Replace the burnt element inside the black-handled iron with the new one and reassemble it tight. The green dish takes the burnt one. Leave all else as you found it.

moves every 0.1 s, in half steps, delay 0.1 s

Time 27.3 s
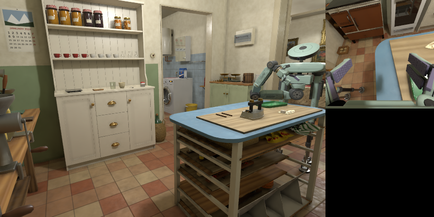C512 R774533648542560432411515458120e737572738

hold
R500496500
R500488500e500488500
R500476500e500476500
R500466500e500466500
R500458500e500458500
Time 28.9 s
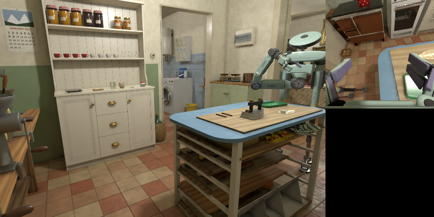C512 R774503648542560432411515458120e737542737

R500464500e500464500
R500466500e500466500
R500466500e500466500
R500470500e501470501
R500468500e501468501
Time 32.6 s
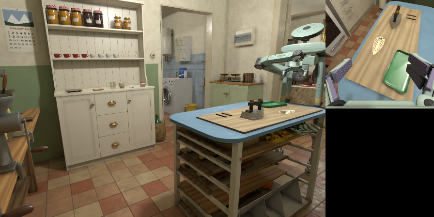C512 R751520619452567443424500565120e745493735

B502515491
B503518490
B503520488
B503522487
B504523486
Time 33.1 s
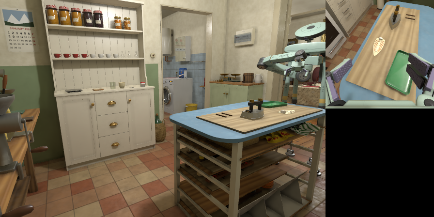C512 R752520615450567445427500568120e751493732

B504525485
B504527484
B504528483
B505529483
B505531482
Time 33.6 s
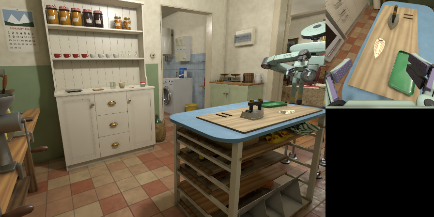C512 R753520611447567448430500572120e757493728

B506533481
B506535479
B506536478
B506537478
B506539477
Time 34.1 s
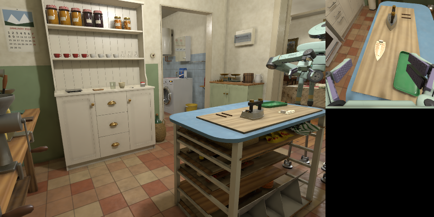C512 R753520604442567453437500578120e769493719

B506539477
B507540476
B507541475
B507541475
B507543475
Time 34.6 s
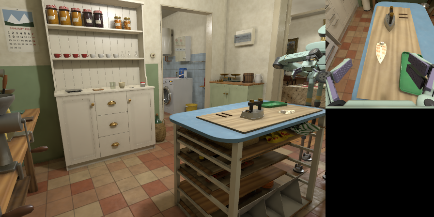C512 R753520596438567459445500583120e780493709

B508544475
B508545473
B508544473
B508546473
B507545473
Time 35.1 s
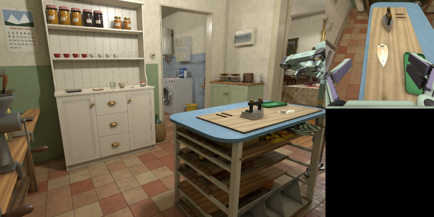C512 R752520587434567465453500588120e790493697

B507546472
B508545473
B508547473
B508547473
B508545473
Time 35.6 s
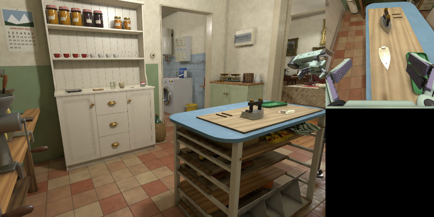C512 R751520579431567471462500592120e798493687

B508544473
B508544473
B507544474
B507544474
B507544474
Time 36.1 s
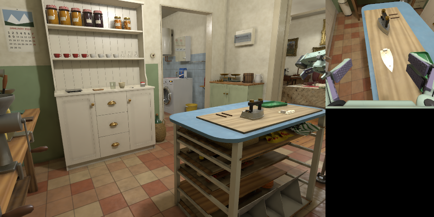C512 R748520570429567479472500596120e808493670

B507541476
B507540476
B507540476
B507541476
B506538478
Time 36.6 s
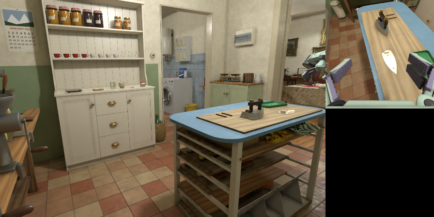C512 R745520562427567486482500598120e814493657

B506536478
B506535478
B506534480
B505534481
B505532481
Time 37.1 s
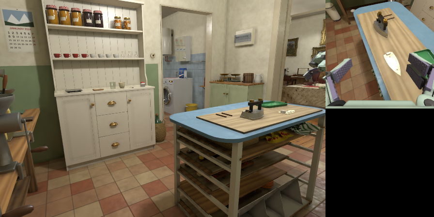C512 R742520556426567492489500599120e818493645

B505530482
B505529483
B504527484
B504524485
B504523486
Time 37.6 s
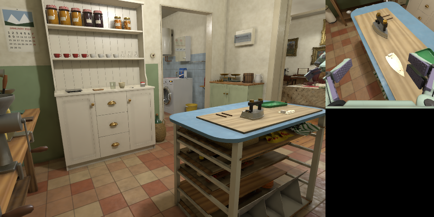C512 R739520552426567497496500600120e820493635

B503522487
B503520489
B503517490
B502515491
B502513492
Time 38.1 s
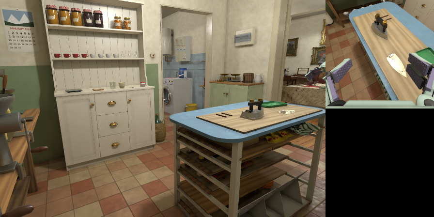C512 R736520549426567500500500600120e822493628

B502511493
B501510494
B501508496
B501505497
B500503498
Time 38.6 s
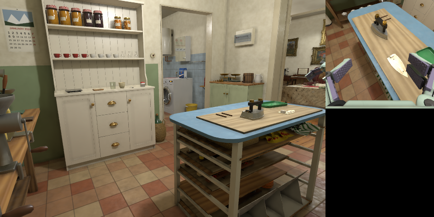C512 R736520547426567502502500600120e822493626

hold
B502503499
B505506496
B509511493
B512515491
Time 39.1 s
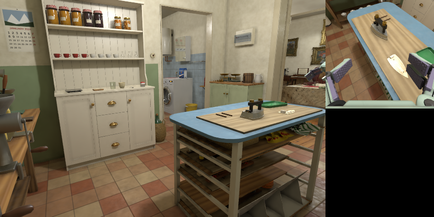C512 R734520547426567502503500600120e822493625

B514520488
B517523486
B520527484
B523530482
B525533480
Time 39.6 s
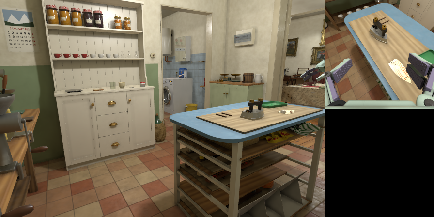C512 R724520545426567506508500600120e816493618

B527535478
B529538477
B530539476
B532541475
B532541475
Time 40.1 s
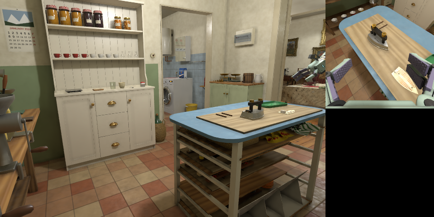C512 R707520542427567513517500599120e806493608

B532541475
B533542474
B533543473
B532541474
B531541475
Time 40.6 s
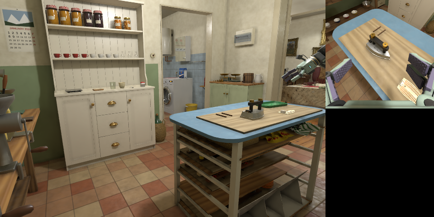C512 R687520541428567520527500596120e792493597

B530539477
B528536478
B526534479
B524532480
B521528483
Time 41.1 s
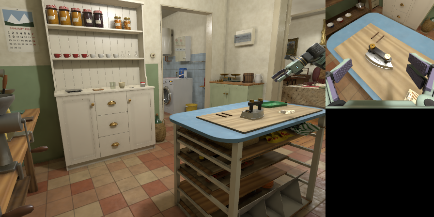C512 R669520542431567526536500593120e777493587

B519525484
B517522487
B514518490
B510514492
B507509494
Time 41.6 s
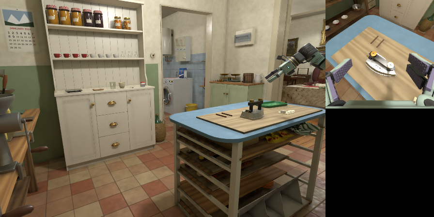C512 R659520543432567530540500592120e769493582

B504505496
hold
hold
hold
R494504500489510498460
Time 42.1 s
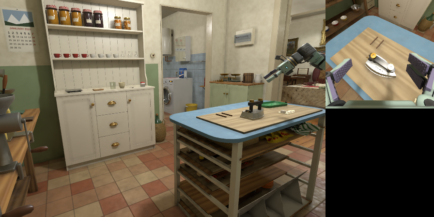C512 R659520544432567530541500591120e769493582

R489512501474522496460
R482518500460534494460
R477522501451546491460
R475524501448556489460
R473524500450560487460
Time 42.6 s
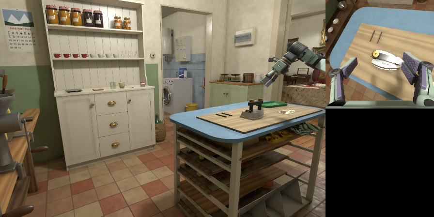C512 R653525544447582524571527565093e757492582

R475524501455560487460
R475524501457564485462
R475522501462564485500
R475522501464566484500
R473524500466568481500
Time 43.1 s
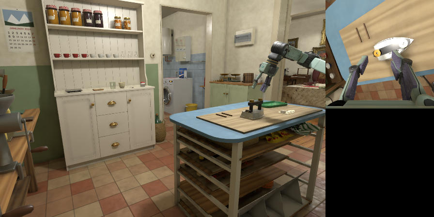C512 R646532544472595513596528500047e741490579

R475524501472568480500
R475522501477570477500
R476520500480566477500
R480516501486552482500e455508484
R487512502492538488500
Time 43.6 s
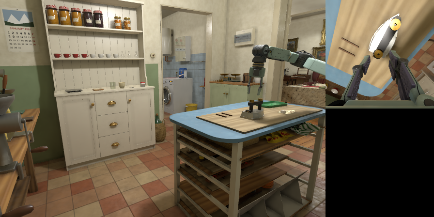C512 R640537544496600501580504441045e726490573

R494508500497520492500
hold
hold
hold
hold
R497514500500500500492
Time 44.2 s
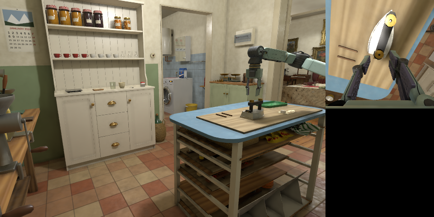C512 R639538545500600500575500434045e724490572

R497528500
R497538500
R499538501
R500532500
R500520500
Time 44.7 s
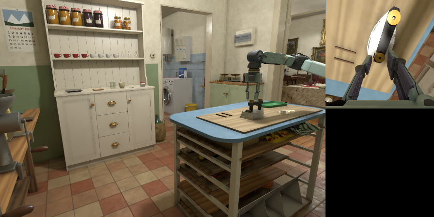C512 R638546545501600500575500434037e723494574

R500510500
hold
hold
hold
R500500500500490500476
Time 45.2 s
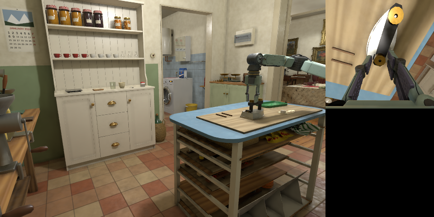C512 R638549545500600500575500434037e723495574

R500500500500474500500
R500500500500438500500
R500500500500402500500
R500500500500384500500
R500500500500384500500
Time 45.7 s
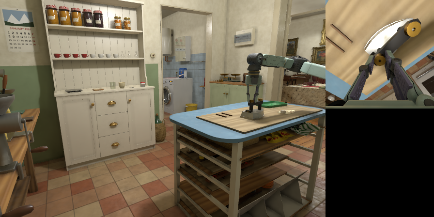C512 R638548545500600500600500494025e723498575

R500500500500380500500e495530506
R500500500500382500500
R500500500500384500500
R500500500500382500500
R500500500500380500500e503492500
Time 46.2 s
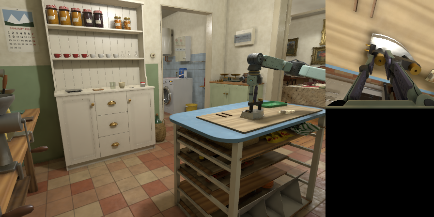C512 R639548545500600500548500588025e721505576

R500500500500382500500
R499500501500382500500
R499500501501382499500e499498499
R499500501500382500500e504486498
R499500501500382500500
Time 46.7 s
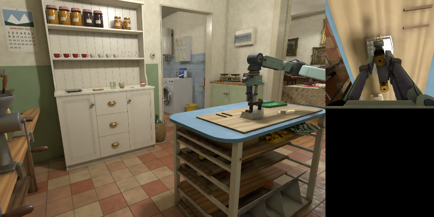C512 R639548545500600500442500581025e722503576

R499500501500384500500
R497502500500384500500e500500500
R497502500500382500500e501492499
R497502500500380500500
R497502500500380500500
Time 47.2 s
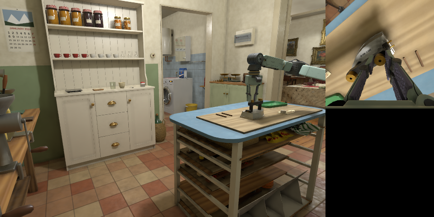C512 R639548545500600500401500483025e721504576

R499502499500382500500e501492499
R499502499500382500500
R499502499500384500500
R499502499500382500500
R499502499500386500500
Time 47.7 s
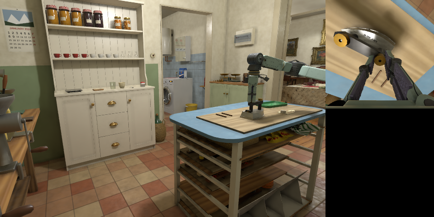C512 R639548545500600500461500408025e721504576

R499500499500418500500
R499500499500454500500
R499500499500478500500
hold
hold
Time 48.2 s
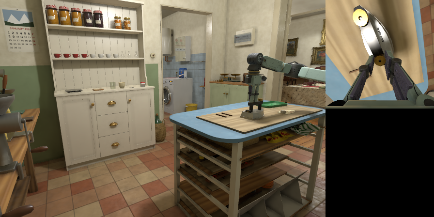C512 R639548545500600500515500401025e721507576

R499500499500510500512
R499500499500526500500
R500500500500564500500
R501500501500600500500
R501500501500614500500
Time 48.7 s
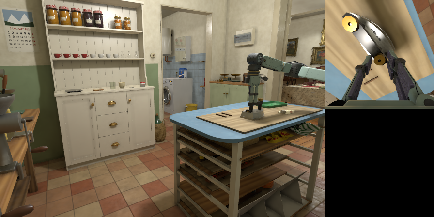C512 R638548545500600500469500405037e721505576

R500500500500616500500
R500500500500620500500e507472495
R500500500500618500500
R500498500500620500500
R501498499500616500500
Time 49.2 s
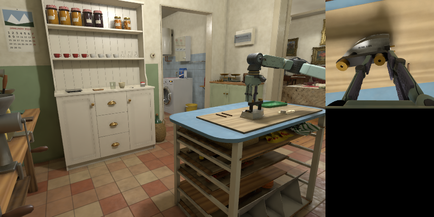C512 R638548545500600500401500485037e722499575

R500500500500620500500
R500500500500616503500
R500500500500620503500
R500500500500618500500
R500500500499618499500e500500500
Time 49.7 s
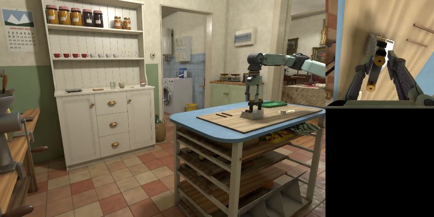C512 R638548545500600500444500583037e724492573

R500500500500618500500
R500500500500620500500e500506503
R500498500501616501500e499504501
R500500500500616500500
R500502500500620500500e501502501
